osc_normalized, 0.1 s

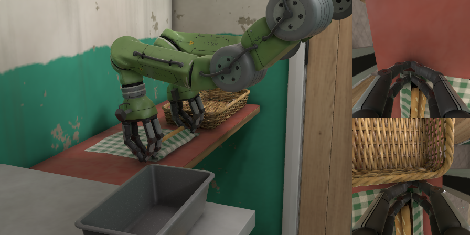R 418 -147 23, -18 -16 -97, -98 9 17, 0, tips 18 -5 149, 18 7 149, -18 9 149, -18 -7 149. L 437 118 22, -17 1 -98, 98 -6 -17, 0, tips 18 4 148, 18 -7 148, -18 -8 149, -18 7 149. Base. Camera -115 1181 452, 39 -88 -27, -92 -40 -2

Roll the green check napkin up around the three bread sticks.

[0.000, 0.001, -0.002, 0.000, 0.000, 0.000, 1.00, 0.000, 0.072, -0.041, 0.000, -0.102, -0.060, 0.000, -0.105, -0.058, 0.000, 0.097, -0.061, 0.000, 0.000, 0.000, 0.000, 0.000, 0.000, 1.00, 0.000, -0.043, -0.034, 0.000, 0.056, -0.047, 0.000, 0.054, -0.047, 0.000, -0.057, -0.046, 0.000, 0.000, 0.000]
